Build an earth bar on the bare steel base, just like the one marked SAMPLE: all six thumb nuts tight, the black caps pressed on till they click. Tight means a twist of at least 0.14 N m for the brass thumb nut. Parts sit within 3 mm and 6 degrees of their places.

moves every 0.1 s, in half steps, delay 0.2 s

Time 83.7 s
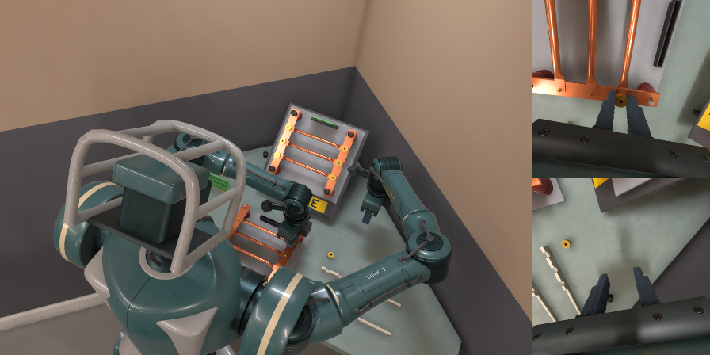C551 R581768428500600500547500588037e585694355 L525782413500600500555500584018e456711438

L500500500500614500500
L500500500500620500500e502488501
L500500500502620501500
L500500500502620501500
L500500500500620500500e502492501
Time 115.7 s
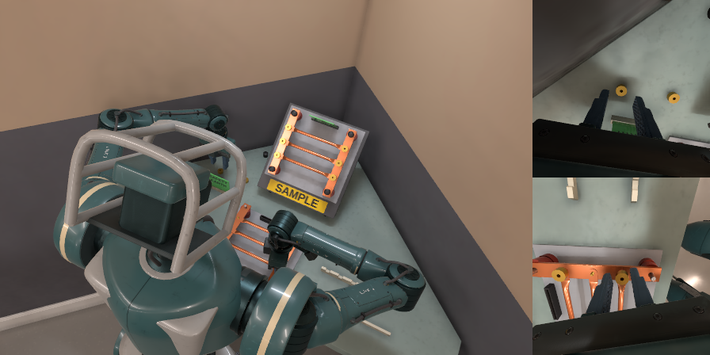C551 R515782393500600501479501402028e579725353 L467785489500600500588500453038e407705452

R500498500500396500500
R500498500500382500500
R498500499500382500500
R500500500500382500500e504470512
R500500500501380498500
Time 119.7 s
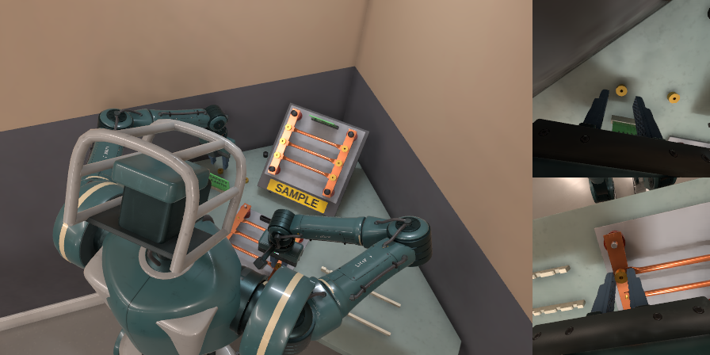C551 R515781393500600500416500554019e579697365 L467785489500600500588500453038e407705452

R500500500499620502500
R500500500500620500500
R500500500500618500500
R500500500500620500500
R500500500500620500500e503520490
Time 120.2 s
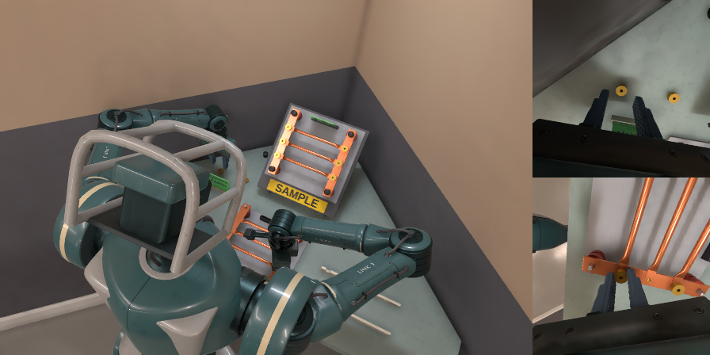C551 R515782393500600500511500599019e580703362 L467785489500600500588500453038e407705452

R500500500500620500500
R500500500499618502500
R500500500499618502500
R500500500500620500500e504522489
R502502501500620500500
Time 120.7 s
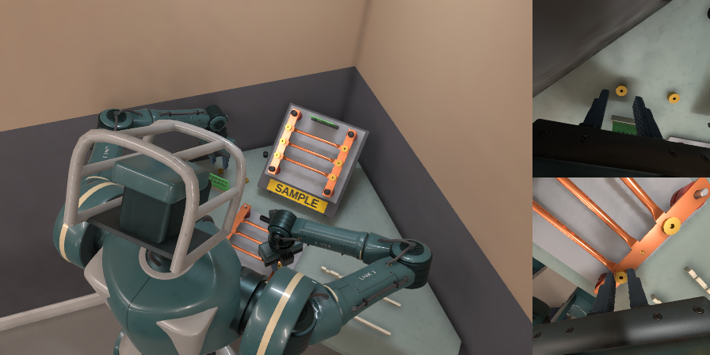C551 R515782393500600500594500535019e581710359 L467785489500600500588500453038e407705452

R502502501499620502500
R502502501499620502500
R502502501498618499500e496522494
R502502501498620499500
R500502500500620500500
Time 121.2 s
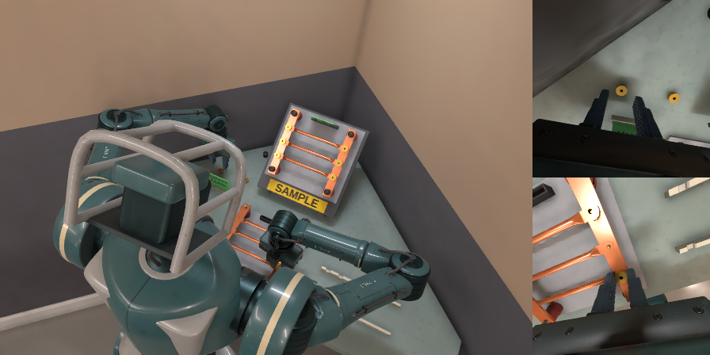C551 R515782393500600501573501432019e581717356 L467785489500600500588500453038e407705452

R500502500500618500500
R500502500499600502500e497520491
R500502500499556502500
hold
hold
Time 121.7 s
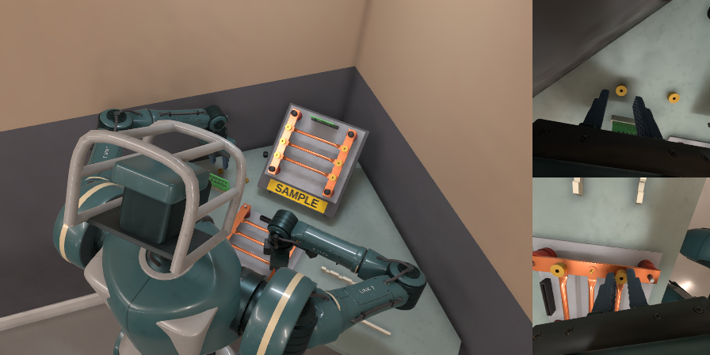C551 R515782393500600500482500402018e580724353 L467785489500600500588500453038e407705452

R500502500500500500514
R500502500500498500510
hold
hold
R499498502500498500500
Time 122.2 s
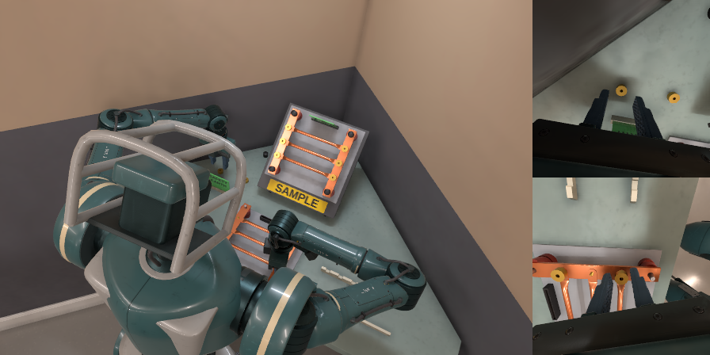C551 R515782393500600500480500402028e580724353 L467785489500600500588500453038e407705452

R499498502500460500500
R500500500502414501500
R498500499502388501500
R498500499501380498500e504472514
R498500499501380498500
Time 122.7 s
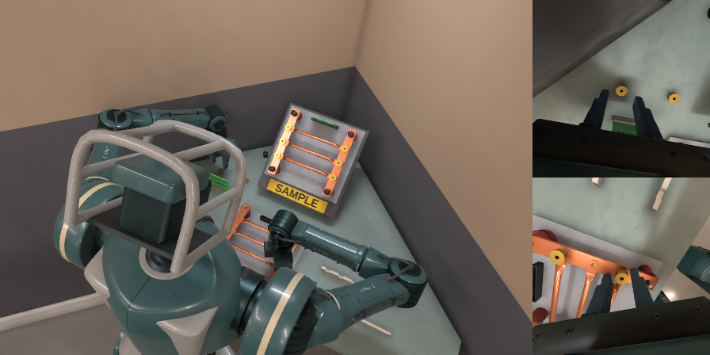C551 R515782393500600500521501402028e580722354 L467785489500600500588500453038e407705452

R500500500500380500500
R500500500500380500500e503472511
R500498500500380500500
R500498500500382500500
R500500500500382500500e500472513
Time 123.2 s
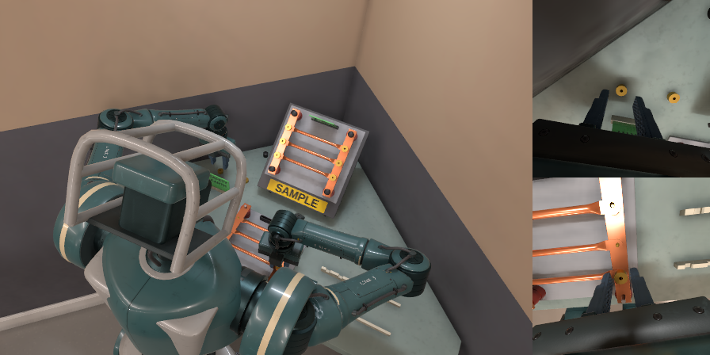C551 R515782393500600500597500476028e581715357 L467785489500600500588500453038e407705452

R500500500500380500500
R500500500502380501500
R500500500502382501500e499474508
R500500500501382498500
R500498500501382498500
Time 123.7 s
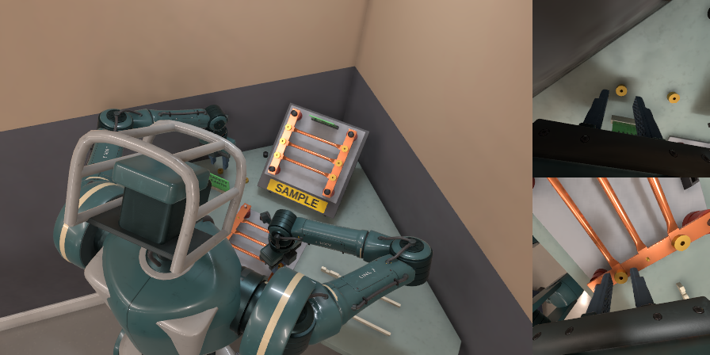C551 R515782393500600500566500576028e581709360 L467785489500600500588500453038e407705452

R500500500500380500500
R500500500500380500500e496472511
R500500500500382500500
R498498499500382500500
R498500499500380500500
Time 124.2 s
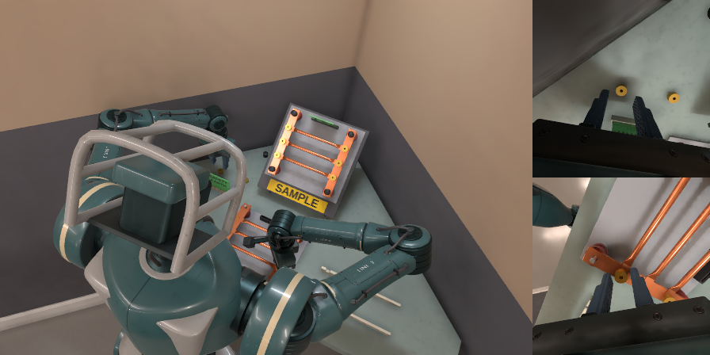C551 R515782393500600500462500592028e580702363 L467785489500600500588500453038e407705452

R500500500500380500500e494472513
R500500500500380500500
R500500500503380499500
R500500500503380499500
R500500500500382500500e490474511
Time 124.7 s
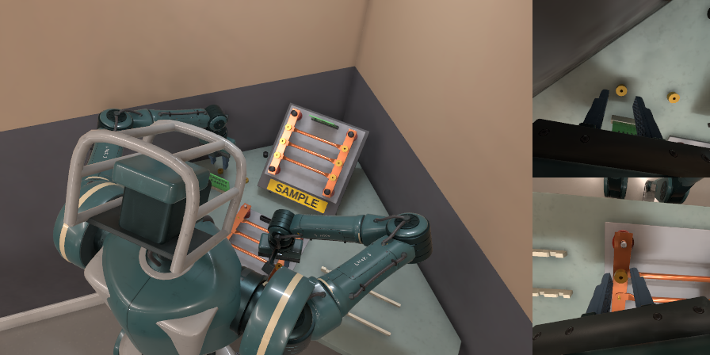C551 R515782393500600500400500507028e578695366 L467785489500600500588500453038e407705452

R500500500500384500472
R499500502500420500500
R500500500500468500500
hold
R500500500500504500500
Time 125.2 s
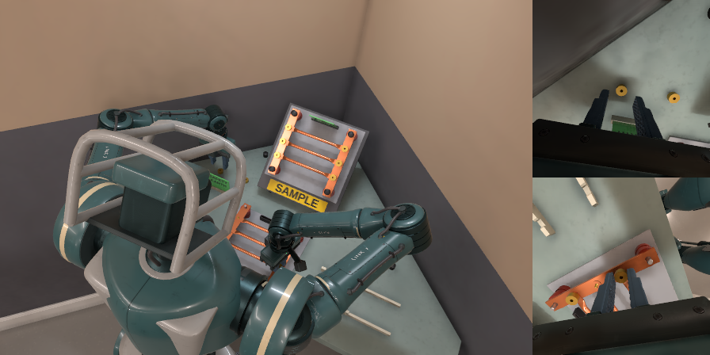C551 R515782393500600500433500426019e576690368 L467785489500600500588500453038e407705452

R500500500500540500500
R500500500500586500500
R500500500500612500500
R500500500498620499500e509518492
R500500500497620501500
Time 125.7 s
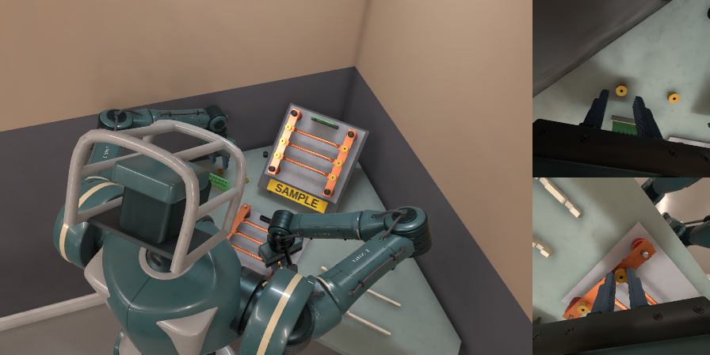C551 R515782393500600501409501459019e577691367 L467785489500600500588500453038e407705452

R500500500499618502500 L500500500
R500500500500618500500
R500500500500620500500
R500500500499620502500e506520489
R500500500499620502500
